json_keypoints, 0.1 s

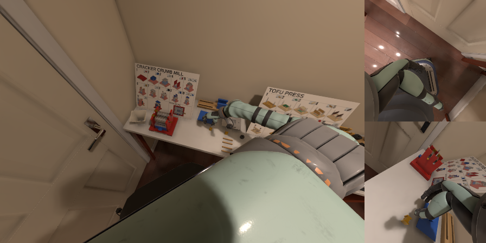R 314 -361 939, 0 1 -100, 78 62 1, 28, tips 13 19 105, 18 59 105, 3 59 105. L 160 204 618, 53 -68 -51, 27 -43 86, 81, tips 13 10 103, 18 -89 104, 3 -90 105. Base. Head -29 57. Camera 51 -35 1563, 47 -26 -84, -48 -88 0
{"right": {"points": [314.3, -361.8, 1059.0, 295.9, -375.8, 938.8, 333.1, -346.0, 939.1], "thumb": [12.7, 18.8, 104.8], "index": [18.0, 58.9, 105.2], "middle": [3.0, 59.1, 104.8]}, "left": {"points": [95.6, 285.6, 679.2, 173.1, 182.6, 661.5, 146.2, 226.2, 575.0], "thumb": [12.7, 10.4, 103.3], "index": [17.8, -89.1, 104.2], "middle": [3.4, -89.6, 105.2]}, "base": [0.0, 0.0, 0.000], "head": [-0.499, 0.999]}

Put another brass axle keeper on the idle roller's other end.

{"right": {"points": [305.0, -381.3, 1038.5, 286.3, -395.6, 918.4, 323.8, -366.2, 918.5], "thumb": [12.6, 18.8, 104.9], "index": [17.9, 58.9, 105.2], "middle": [3.1, 59.2, 104.8]}, "left": {"points": [95.6, 285.5, 678.9, 173.1, 182.4, 661.4, 146.1, 226.0, 574.8], "thumb": [12.7, 10.3, 103.3]}, "base": [0.0, -0.1, 0.000]}
